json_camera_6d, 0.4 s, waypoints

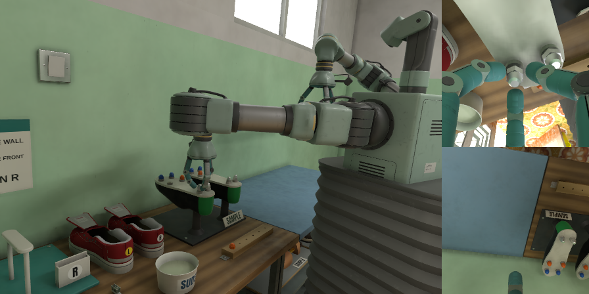R 369 -133 1124, -6 98 17, -86 4 -51, 142, tips 0 -82 147, 71 41 147, -71 41 147. L -67 124 980, -6 98 17, 56 -11 82, 24, tips 0 20 146, 17 -10 146, -17 -10 146. Base. Camera 483, 6 -98 -17
{"right": {"position": [0.369, -0.133, 1.124], "rotation": [0.505, 0.177, -0.845, -0.861, 0.036, -0.507], "gripper": 0.142, "thumb": [0.000, -0.082, 0.147], "index": [0.071, 0.041, 0.147], "middle": [-0.071, 0.041, 0.147]}, "left": {"position": [-0.067, 0.124, 0.980], "rotation": [-0.828, -0.145, 0.542, 0.558, -0.110, 0.823], "gripper": 0.024, "thumb": [0.000, 0.020, 0.146], "index": [0.017, -0.010, 0.146], "middle": [-0.017, -0.010, 0.146]}, "base": [0.000, 0.000, 0.000]}

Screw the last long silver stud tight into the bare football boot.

{"right": {"position": [0.369, -0.133, 1.124], "rotation": [0.505, 0.177, -0.845, -0.861, 0.035, -0.507], "gripper": 0.142, "thumb": [0.000, -0.082, 0.147], "index": [0.071, 0.041, 0.147], "middle": [-0.071, 0.041, 0.147]}, "left": {"position": [-0.067, 0.124, 0.980], "rotation": [-0.845, 0.041, -0.533, -0.531, -0.171, 0.830], "gripper": 0.024, "thumb": [0.000, 0.020, 0.146], "index": [0.018, -0.010, 0.146], "middle": [-0.017, -0.010, 0.146]}, "base": [0.000, 0.000, 0.000]}
